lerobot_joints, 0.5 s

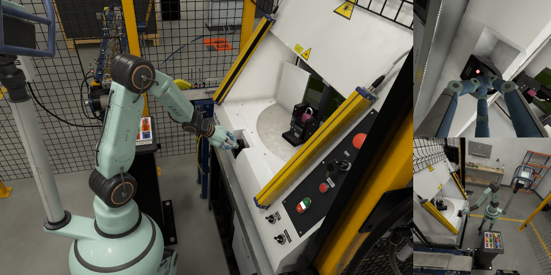R joints 32 12 129 -116 24 146, 364 -368 113, 31 -69 -65, 26 -60 76, 0, tips 0 -4 145, 5 4 146, -5 4 146. Torso joints 235. Base. Camera -564 -414 929, 75 14 -64, 20 -98 2
{"j1.pos": 32.3, "j2.pos": 11.5, "j3.pos": 128.9, "j4.pos": -115.7, "j5.pos": 24.1, "j6.pos": 145.9, "grip.pos": 0, "thumb_x.pos": 0.0, "thumb_y.pos": -4.5, "thumb_z.pos": 145.4, "index_x.pos": 5.0, "index_y.pos": 3.8, "index_z.pos": 146.1, "middle_x.pos": -5.0, "middle_y.pos": 3.7, "middle_z.pos": 145.8, "t1.pos": 234.7, "forward.pos": 0.0, "left.pos": 0.0, "turn_left.pos": 0.0}

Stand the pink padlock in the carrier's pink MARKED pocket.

{"j1.pos": 28.2, "j2.pos": -1.1, "j3.pos": 132.6, "j4.pos": -97.5, "j5.pos": 26.4, "j6.pos": 127.9, "grip.pos": 35, "thumb_x.pos": 0.0, "thumb_y.pos": 26.0, "thumb_z.pos": 120.6, "index_x.pos": -31.7, "index_y.pos": -18.4, "index_z.pos": 105.4, "middle_x.pos": 30.9, "middle_y.pos": -18.3, "middle_z.pos": 106.9, "t1.pos": 234.8, "forward.pos": 0.0, "left.pos": 0.0, "turn_left.pos": 0.0}
